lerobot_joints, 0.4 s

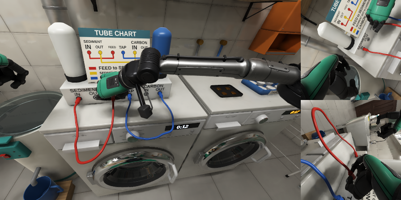R joints 121 37 -99 110 77 -40 -21, 571 32 54, 60 1 -80, -2 100 0, 3, tips 18 34 106, 18 58 108, 7 45 63, -11 43 56, -22 42 51. L joints 133 77 -90 123 83 -78 19, 510 270 138, 11 23 -97, -91 41 -1, 17, tips 17 -25 107, 17 -70 108, 6 -44 74, -10 -40 66, -21 -40 59. Torso joints 127. Base. Camera 219 -19 319, 76 -19 -62, -20 -98 6
{"right_j1.pos": 121.1, "right_j2.pos": 37.3, "right_j3.pos": -99.0, "right_j4.pos": 110.0, "right_j5.pos": 77.3, "right_j6.pos": -39.6, "right_j7.pos": -20.6, "right_grip.pos": 3, "right_thumb_x.pos": 17.7, "right_thumb_y.pos": 33.7, "right_thumb_z.pos": 105.9, "right_index_x.pos": 18.5, "right_index_y.pos": 58.0, "right_index_z.pos": 107.7, "right_middle_x.pos": 6.7, "right_middle_y.pos": 44.7, "right_middle_z.pos": 62.9, "right_ring_x.pos": -10.5, "right_ring_y.pos": 42.6, "right_ring_z.pos": 55.8, "right_little_x.pos": -22.1, "right_little_y.pos": 41.7, "right_little_z.pos": 51.2, "left_j1.pos": 133.2, "left_j2.pos": 77.0, "left_j3.pos": -90.3, "left_j4.pos": 123.2, "left_j5.pos": 82.9, "left_j6.pos": -77.9, "left_j7.pos": 18.6, "left_grip.pos": 18, "left_thumb_x.pos": 16.8, "left_thumb_y.pos": -24.7, "left_thumb_z.pos": 106.7, "left_index_x.pos": 16.9, "left_index_y.pos": -69.7, "left_index_z.pos": 107.7, "left_middle_x.pos": 6.4, "left_middle_y.pos": -43.5, "left_middle_z.pos": 74.2, "left_ring_x.pos": -10.0, "left_ring_y.pos": -40.1, "left_ring_z.pos": 65.9, "left_little_x.pos": -21.1, "left_little_y.pos": -39.5, "left_little_z.pos": 59.3, "t1.pos": 126.6, "forward.pos": 0.0, "left.pos": 0.0, "turn_left.pos": 0.0}

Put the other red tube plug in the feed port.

{"right_j1.pos": 118.0, "right_j2.pos": 35.6, "right_j3.pos": -99.1, "right_j4.pos": 105.2, "right_j5.pos": 83.1, "right_j6.pos": -39.3, "right_j7.pos": -26.1, "right_grip.pos": 0, "right_thumb_x.pos": 17.6, "right_thumb_y.pos": 39.6, "right_thumb_z.pos": 102.9, "right_index_x.pos": 20.3, "right_index_y.pos": 48.9, "right_index_z.pos": 101.9, "right_middle_x.pos": 6.7, "right_middle_y.pos": 44.7, "right_middle_z.pos": 62.8, "right_ring_x.pos": -10.8, "right_ring_y.pos": 42.9, "right_ring_z.pos": 55.5, "right_little_x.pos": -21.5, "right_little_y.pos": 41.3, "right_little_z.pos": 51.5, "left_j1.pos": 133.2, "left_j2.pos": 77.0, "left_j3.pos": -90.3, "left_j4.pos": 123.3, "left_j5.pos": 83.0, "left_j6.pos": -77.9, "left_j7.pos": 18.6, "left_grip.pos": 18, "left_thumb_x.pos": 16.9, "left_thumb_y.pos": -24.6, "left_thumb_z.pos": 106.7, "left_index_x.pos": 16.5, "left_index_y.pos": -70.2, "left_index_z.pos": 108.4, "left_middle_x.pos": 6.3, "left_middle_y.pos": -43.5, "left_middle_z.pos": 74.7, "left_ring_x.pos": -10.0, "left_ring_y.pos": -40.0, "left_ring_z.pos": 65.9, "left_little_x.pos": -21.6, "left_little_y.pos": -39.7, "left_little_z.pos": 58.8, "t1.pos": 126.6, "forward.pos": 0.1, "left.pos": 0.0, "turn_left.pos": 0.0}
